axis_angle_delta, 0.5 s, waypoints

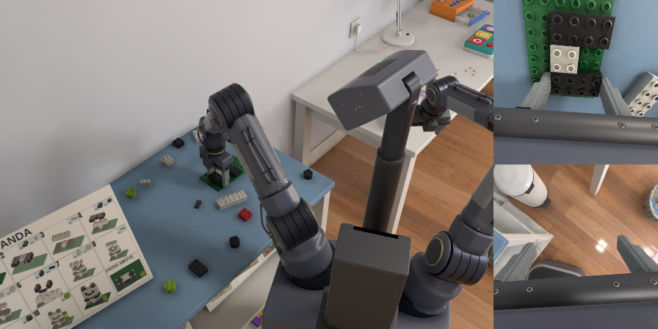R 508 -83 218, 37 13 -92, 33 -95 -1, 110. L 332 517 25, 0 0 -100, -44 -90 0, 62. Base. Camera -766 27 1193, 69 24 -68, 30 -95 -3

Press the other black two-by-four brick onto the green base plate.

right position: 0.1 0.1 0.0; rotation: 0.64 -0.11 0.76 0.2
left position: -0.1 -0.1 0.0; gripper: 7.2
base: 0.0 0.0 -0.1
